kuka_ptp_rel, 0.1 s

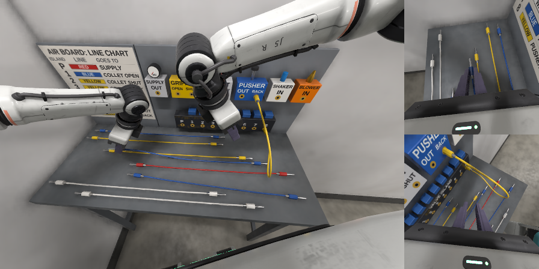R joints 121 22 -112 110 -78 98 -17, 415 -178 174, 13 -45 -88, -99 -13 -8, 24. L joints 99 20 -113 87 78 -94 141, 531 212 65, 17 50 -85, 96 -28 2, 13. Torso joints 336. Base. Head -13 47. Camera 147 -18 485, 66 -16 -73, -23 -97 0

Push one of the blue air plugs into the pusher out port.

R: PTP_REL {A1 -2.36, A2 -1.20, A3 -1.49, A4 -1.86, A5 -0.22, A6 -0.69, A7 3.27}
L: PTP_REL {A1 0.94, A2 2.09, A3 -0.20, A4 0.40, A5 -0.43, A6 0.48, A7 -1.60}
L: GRIP(0.4)
SET_torso({t1 0.8})
